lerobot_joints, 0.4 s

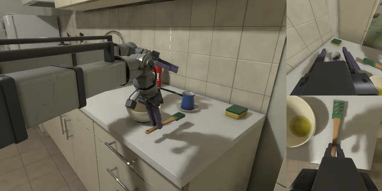R joints -18 91 117 -5 -71 15, 710 20 56, 34 2 -94, 7 -100 1, 16. L joints 13 202 202 68 -68 -82, 969 166 198, 56 -76 -34, -81 -59 0, 56. Torso joints 701. Camera 289 -399 381, 61 72 -34, 76 -65 0
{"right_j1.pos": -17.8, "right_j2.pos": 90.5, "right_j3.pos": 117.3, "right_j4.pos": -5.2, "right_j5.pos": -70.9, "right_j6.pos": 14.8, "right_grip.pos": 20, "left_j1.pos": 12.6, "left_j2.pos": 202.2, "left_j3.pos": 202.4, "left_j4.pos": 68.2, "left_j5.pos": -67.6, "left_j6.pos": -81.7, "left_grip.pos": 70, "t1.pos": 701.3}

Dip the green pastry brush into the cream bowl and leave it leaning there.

{"right_j1.pos": -17.7, "right_j2.pos": 91.4, "right_j3.pos": 118.2, "right_j4.pos": -5.0, "right_j5.pos": -71.3, "right_j6.pos": 14.7, "right_grip.pos": 0, "left_j1.pos": 12.5, "left_j2.pos": 202.2, "left_j3.pos": 202.4, "left_j4.pos": 67.7, "left_j5.pos": -67.7, "left_j6.pos": -81.4, "left_grip.pos": 70, "t1.pos": 749.2}
